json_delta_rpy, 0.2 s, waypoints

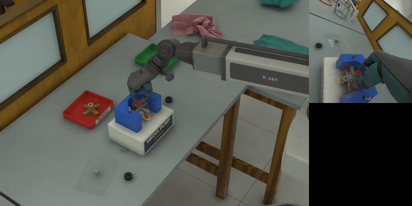R 674 160 161, 0 0 -100, 71 70 0, 0, tips 15 37 121, 15 64 122, 7 33 70, -8 29 64, -17 31 56. Base. Camera -128 1194 1337, 43 -60 -67, -82 -57 -2

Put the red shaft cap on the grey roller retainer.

{"arm": {"position": {"x": -0.2, "y": -0.2, "z": 0.0}, "thumb": {"thumb_x": 3.0, "thumb_y": 14.0, "thumb_z": -5.0}, "index": {"index_x": 2.1, "index_y": -16.1, "index_z": -4.0}, "middle": {"middle_x": 0.0, "middle_y": 0.1, "middle_z": 0.0}, "ring": {"ring_x": 0.0, "ring_y": 0.0, "ring_z": -2.0}, "little": {"little_x": 0.5, "little_y": 0.1, "little_z": 0.4}}}
